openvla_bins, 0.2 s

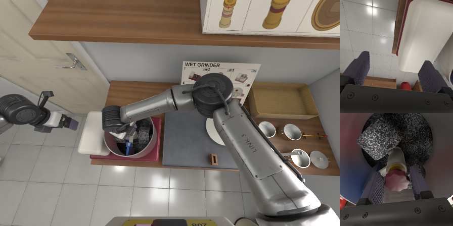R -190 83 606, 0 36 93, 48 -82 32, 50. L -459 51 559, 0 36 93, 100 4 -2, 94. Base. Head 0 69. Camera 1671, 0 -36 -93

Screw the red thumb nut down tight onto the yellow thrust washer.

129 127 128 128 127 127 28 128 128 128 128 128 128 254 128 128 128 128 128
